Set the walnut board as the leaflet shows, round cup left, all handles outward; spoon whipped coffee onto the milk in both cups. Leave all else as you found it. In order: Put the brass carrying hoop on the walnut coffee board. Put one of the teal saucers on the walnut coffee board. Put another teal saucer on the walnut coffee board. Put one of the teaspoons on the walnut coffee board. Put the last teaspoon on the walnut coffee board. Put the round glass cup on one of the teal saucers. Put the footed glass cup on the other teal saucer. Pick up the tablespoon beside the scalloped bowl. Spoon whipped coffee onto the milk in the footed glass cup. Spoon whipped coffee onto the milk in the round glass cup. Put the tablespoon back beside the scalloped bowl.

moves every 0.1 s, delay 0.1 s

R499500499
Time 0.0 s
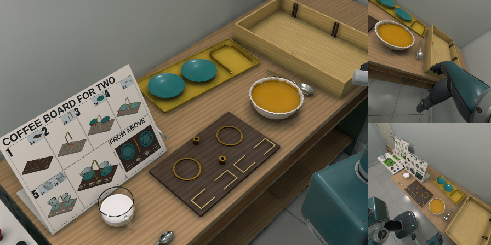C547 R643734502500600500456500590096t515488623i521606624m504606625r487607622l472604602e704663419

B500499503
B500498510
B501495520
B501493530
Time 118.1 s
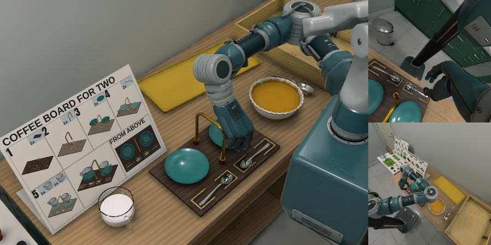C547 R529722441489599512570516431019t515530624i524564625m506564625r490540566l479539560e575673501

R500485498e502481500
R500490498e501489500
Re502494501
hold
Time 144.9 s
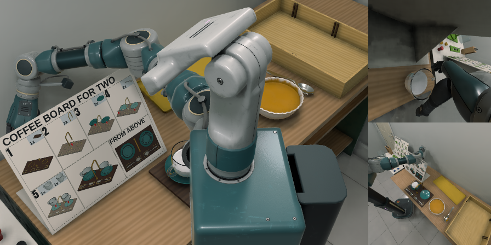C547 R385745466473594519498519402096t515481620i521612621m504612622r487613618l472610598e473674470

hold
R501507498
R501516497
R501522498
R501520499
R501519499
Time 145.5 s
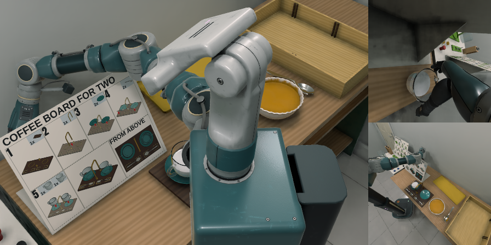C547 R384751466473594519498519402096t515481620i521612621m504612622r487613618l472610598e472677469

R501516498
R502509498
R502502498
hold
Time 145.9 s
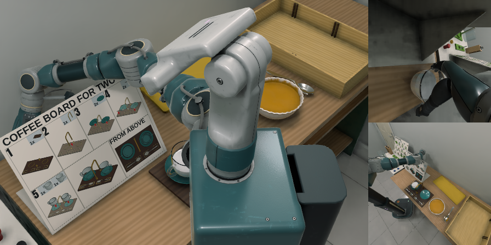C547 R384757466473594519498519402096t515481620i521612621m504612622r487613618l472610598e470680467

R501499499
hold
Rt500504502i500496502m500497502r500498502l500493505
Rt500509504i500491504m500491503r500492504l500489507
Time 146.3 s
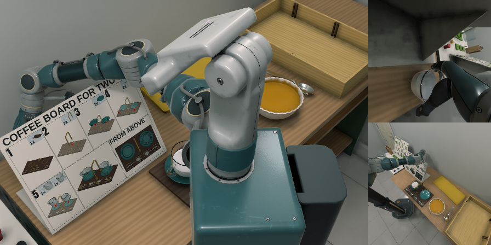C547 R384758466473594519498519402096t515481620i521612621m504612622r487613618l472610598e470680467

Rt500512505i500487505m500488503r500488503l500488507
Rt500502501i500489503m500488502r500487502l500491505
Rt500499499i500503499m500490501r500489500l500496502
Rt500508502i500496501m501500500r500494500l500499500
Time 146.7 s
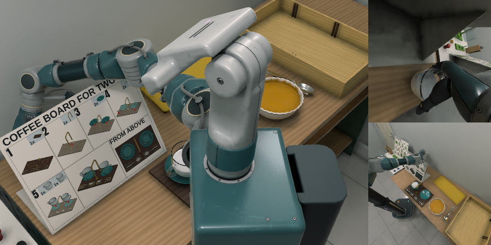C547 R384757466473594519498519402096t515483621i521603625m504601625r487602621l472597606e470680467

Rt500518505i500492502m501500500
Rt500524505i499484503m500498500
Rt500526505i499486503m500496500
Ri499489502
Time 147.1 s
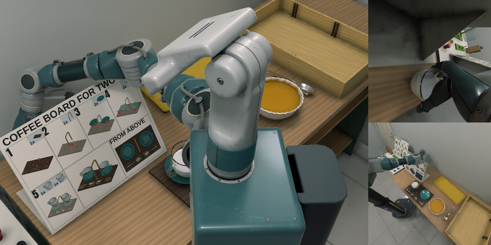C547 R384757466473594519498519402096t515487622i521599625m504598626r487596621l473594607e470680467

Rm500496500
Rt502523504
R501501498
R501500498
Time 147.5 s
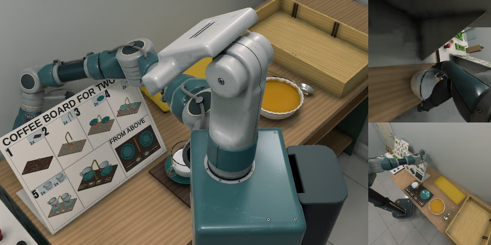C547 R384757466473594520498520402094t514489623i521599625m504598625r487596621l473593608e470680467

R501497498
R501493498
R501489498l498502499
R501487498
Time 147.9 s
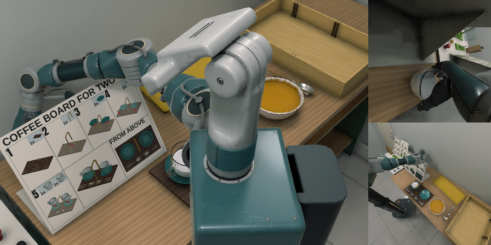C547 R384757466473594520498520402093t516491623i521599625m504598625r487596621l473593608e470680467

R502489498t500520504i499487503m500495501
R502493499
R502496499
hold
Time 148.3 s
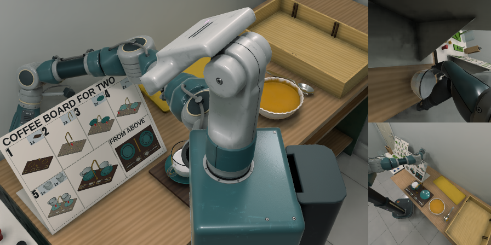C547 R384754466473594519498519402095t516490624i521600625m504599626r487596621l473593608e471678468

Rt499523504i500488502l499504499
hold
hold
R502487499
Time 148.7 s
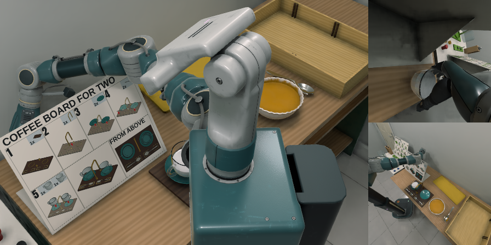C547 R384753466473594519498519402095t516489623i522600625m504599626r487596621l472595607e471678468

R502476499
R501467499t499520503i499487502m500494500l501502499e502487504
R502465498e501486504
R502463499e502487504
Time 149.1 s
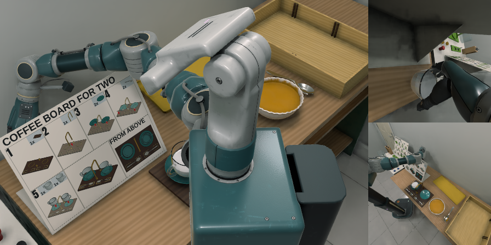C547 R384746466473594519498519402094t515490624i522600625m504599626r487596621l472596606e473675470

R503463498e503488504
R504461499500502500500
R506458500500503500500l499501499
R509455501500505500500
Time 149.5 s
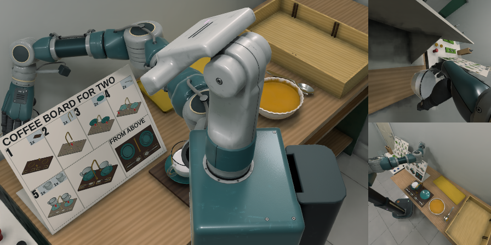C547 R385733466473594519498519402093t515491624i522600625m505599626r487596621l473598606e475669472

R511453500500507500500l499504498
R513451501500508500500l500508496
R514452501499509500500
R516453503499510500500l500503498
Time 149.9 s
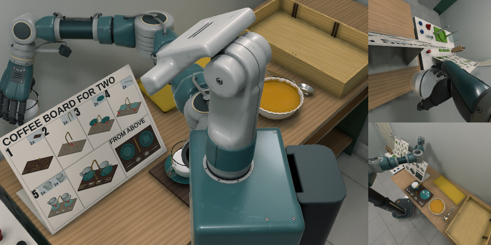C547 R389713467475594522488520403093t515491624i522600625m505599626r487596621l472602603e481664475

R519454504500511500500l500499501
R525455506500514500500
R530458507500516500500l500501500
R535462509500518500500l500501500
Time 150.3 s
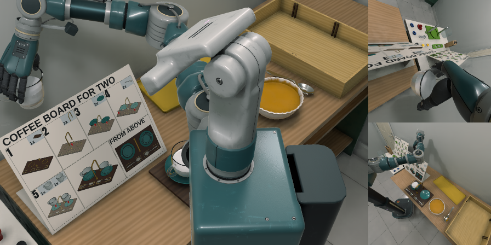C547 R396695469479594525472519406093t515491624i522600625m505599626r487596621l472605602e490660478

R537465510500519500500t500518503l500499500
R539471510500520500500
R540476508500520500500m500493500l500501500
R542484506500520500500
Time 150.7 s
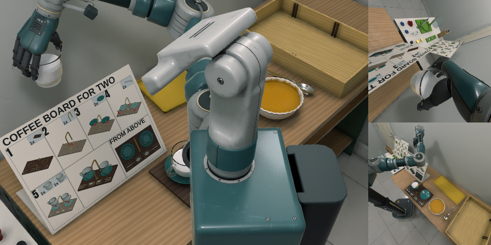C547 R411681474486594530448519417093t515491624i522600625m505599626r487596621l472604602e504658481

R543489505500520500500
R545495504500520499500e543502498
R545498503500520500500e543504496
R545500502500520500500e544505493
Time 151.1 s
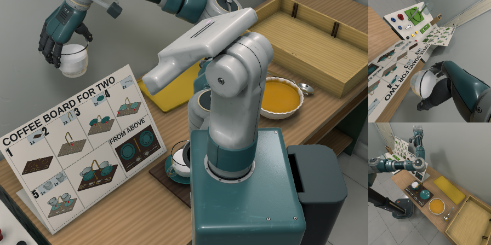C547 R429677477496594533426519435093t515491624i522599625m505599626r487596621l472605601e522657481

R545500503500520500500e545504490
R546502504500519499500e545503488
R547505505500519500500e547503484
R546510506500518500500
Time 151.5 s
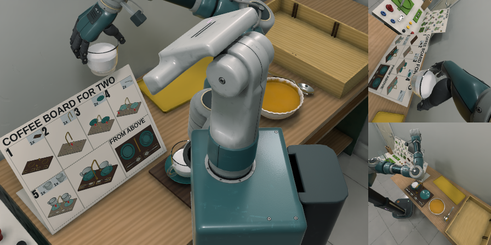C547 R448678479505594533411519459093t515491624i522599625m505599626r487596621l472605602e540659477

R544515507500517500500
R542518507499515500500e542508475
R540520508500514500500e538510474
R537520508500513500500e534511474
